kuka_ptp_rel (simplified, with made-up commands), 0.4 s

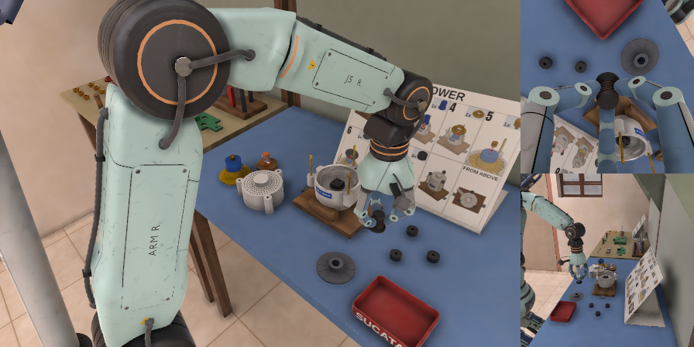R joints 21 5 105 5 60 -121, 392 -143 168, 0 1 -100, -14 99 1, 17, tips 0 -17 145, 15 8 145, -14 8 145. Torso joints 184. Camera -94 -310 658, 58 55 -60, 62 -77 -11

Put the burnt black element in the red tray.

PTP_REL {A1 10.17, A2 2.94, A3 9.71, A4 3.01, A5 -11.66, A6 -12.85}
GRIP(2.7)
